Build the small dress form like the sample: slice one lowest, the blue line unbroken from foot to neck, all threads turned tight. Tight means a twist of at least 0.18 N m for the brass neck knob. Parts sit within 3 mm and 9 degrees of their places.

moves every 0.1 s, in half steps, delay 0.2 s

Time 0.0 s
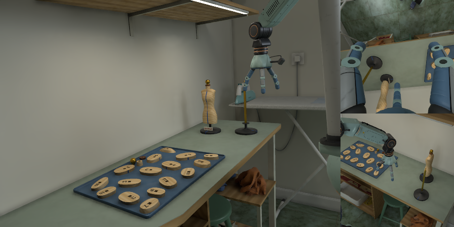C511 R600537549500600501404500473142t500418647i571541647m429541647e631433480

hold
R500506500
R501522497e502522499
R501540497e502544496
R501548495e502556496
R501546497500500500500e502552499
R499544503e500548500
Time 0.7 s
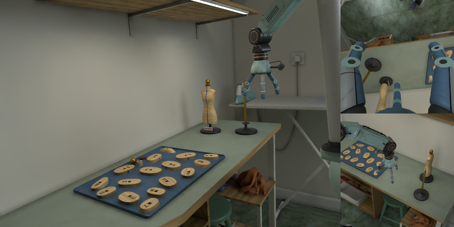C511 R600544549500600500404500473142t500418647i571541647m429541647e631437480

R499540505e502544499
R499534503e502540496
R500534500e501540497
R501532502e502538496
R499518503e503530494
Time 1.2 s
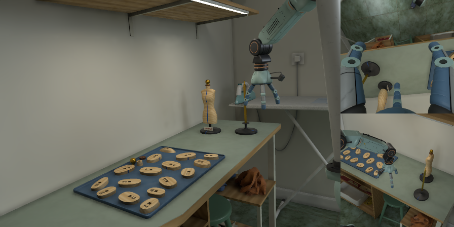C511 R600556549500600500404500473142t500418647i571541647m429541647e632450479

hold
hold
hold
R500504500500500500500
hold
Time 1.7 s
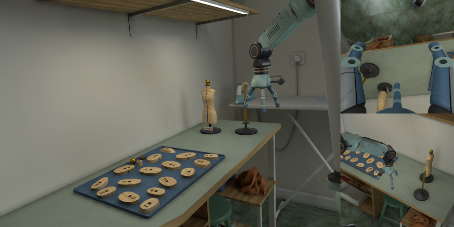C511 R600559549500600500404500473142t500418647i571541647m429541647e632457479

B501500502
B505501510
B511503523
B517505535
B523507546
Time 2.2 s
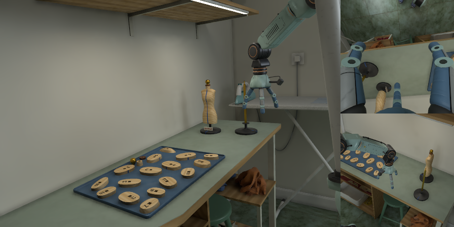C511 R597559549500600500404500471142t500418647i571541647m429541647e631457479

B528509556
B532511564
B534511570
B535512574
B536512575
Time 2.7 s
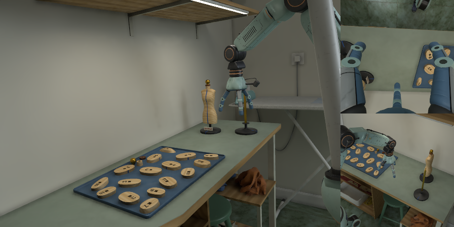C511 R568559549500600500412500452142t500418647i571541647m429541647e617457487

B536512574
B535512573
B533511567
B530510561
B525508552
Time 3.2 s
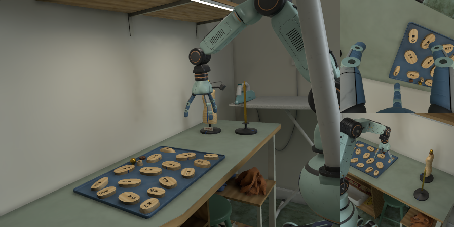C511 R529559540500600500429500430142t500418647i571541647m429541647e594457494

B520506542
R502498499501500502500 B515505531
B509503519
hold
hold
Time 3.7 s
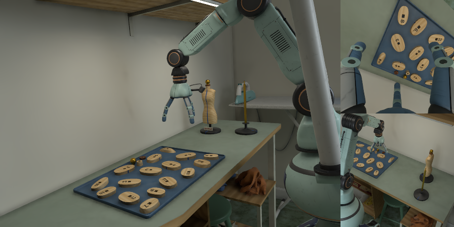C511 R507559529499600500442500419142t500418647i571541647m429541647e577457494

hold
hold
hold
R488506495t500507500i494497500m506497500
R473510490t500512500i490494500m510494500
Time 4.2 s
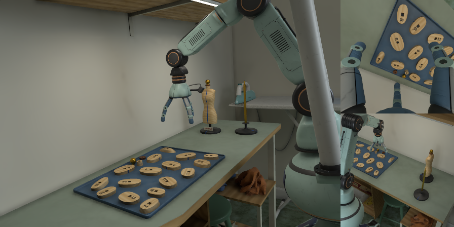C511 R507559529499600500442500418142t500418647i571541647m429541647e577456494

R451518482500504500500t500511500i490494500m510494500
R435524475499512503500t500509499i491495499m509495499
R433524476498522504500t500506500i491495500m509495500
R440522479496530505500t500505500i490495500m510495500
R447518480494534506500t500506500i490494500m510494500
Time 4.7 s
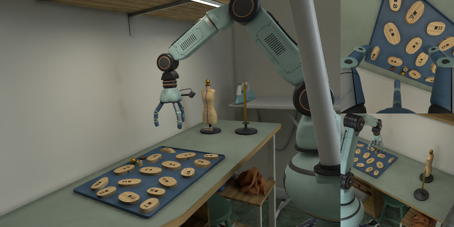C511 R495563524499600500437499422118t500432647i558533647m442533647e570461495

R451514482494534506500t500507500i490494500m510494500
R451512482494534506500t500508500i490494500m510494500
R452510481494534506500t500508500i492495500m504498500
R453510483494534506500t500508500i496498500m504498500
R454510485492534507500t500508500i497498500m504498500
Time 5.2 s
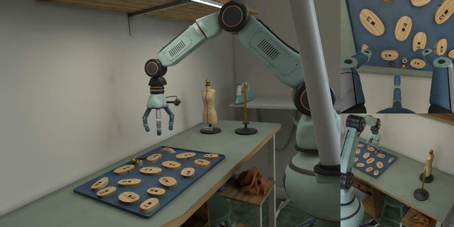C511 R482567519494600496418493444093t500441647i545526647m455526647e560468496

R456510484491536505500t500508500
R459512484493534504500i488493498m511493498
R457512485493534504500i499500500m501499500
R457514485490534503500t500510499i490494498m511494498
R456514484490534503500t500501500i505503501m496502501
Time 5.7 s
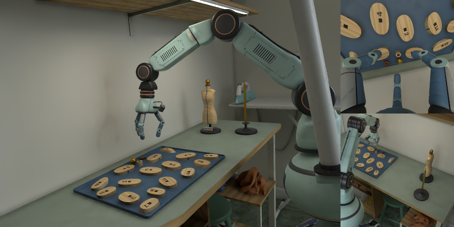C511 R468570514488599492403486478070t500453647i535520646m464521646e553474496

R456516484490534503500
R456518484490534503500
R456522484490534503500
R456526484489532501500
R457530485489532501500m499501500
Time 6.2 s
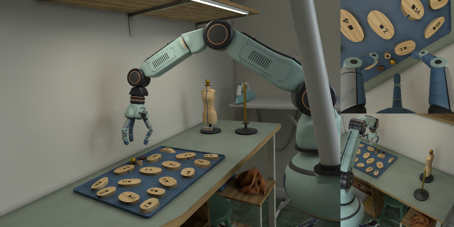C511 R456575509482598488402484512073t500455647i539522647m462522647e546481496

R460534486490530503500
R464536486490526503500
R476530491494520501500
R485520495496512500500
hold
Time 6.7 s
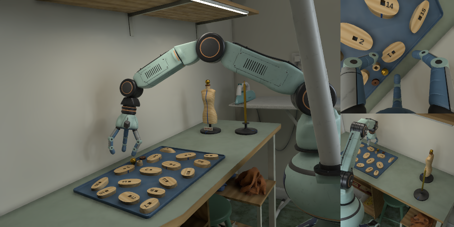C511 R445583505477596484409485540075t500455647i539523647m461523647e538492496

hold
R501500502
hold
R499504498500502500500
R492522491
R486540483
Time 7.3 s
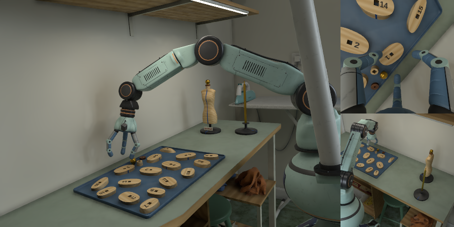C511 R444585505477596483411486543075t500455647i539523647m461523647e537494496

R485546486
R490544490
R496534493
R499524498
R500520500
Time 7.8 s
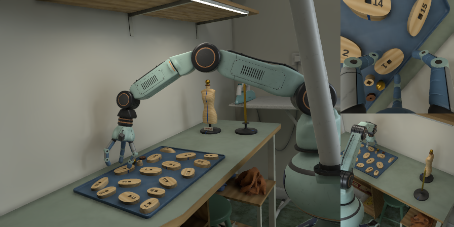C511 R441595502477596484411486544075t500455647i539523647m461523647e533501495

R500516500
R500510500
hold
hold
R499502498
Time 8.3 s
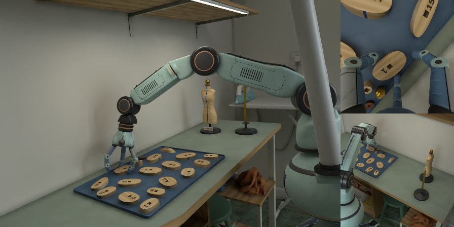C511 R441599501476596484411485544074t500455647i539523647m461523646e532503495

R499498498t500506500i495497500m505497500
R500496500t500512500i489494500m510494500
Rt500512500m510494500
Rt500501500i498499500m501499500
Rt500502498i498499498m504495498
Rt500503498i497498498m506494498
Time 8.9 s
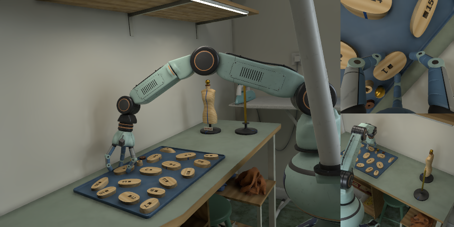C511 R441598501477596484411486544060t500462647i531518647m466521647e533502495

Rt500508498i494496498m508493498
hold
hold
hold
hold
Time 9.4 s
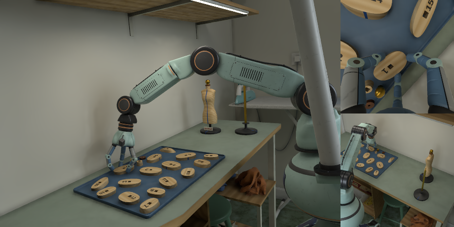C511 R441598501477596484411486544055t500462646i526515645m468521646e533502495

R500486500
R503468501500502500500
R519446512t500506499m506491498
R536432528500502500500
R557434543500504500500
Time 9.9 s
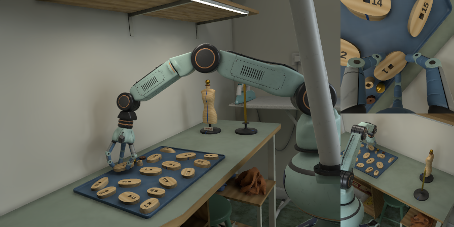C511 R441594502476596484412486545054t500462646i525514645m468521646e533500495

R573444555500506500500
R579454558499506498500
R580460560501506497500
R582464564501506497500
R583466565499506498500
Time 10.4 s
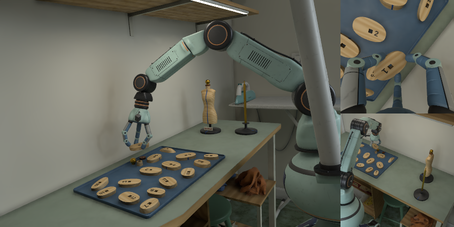C511 R459578515475596485414485549054t500462646i525514645m467520646e547482499

R583466565499508498500
R581468565501508497500
R581468565501508497500
R581468565501508497500m505491498
R582468566502508499500
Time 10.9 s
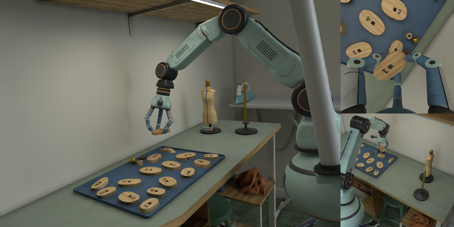C511 R482569533475596487417486554054t500462646i525514645m467520646e562468503

R582470566500508500500
R579470566499508498500
R580468567501508497500
R577468567501508497500
R577466567502508499500
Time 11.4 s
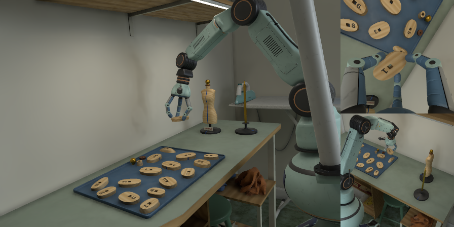C511 R504560552474596489422486561055t500462647i525514645m467520646e576461505

R578466568500510500500
R578466568499510498500
R576468569501508497500
R576466569502508499500
R576466569500510500500
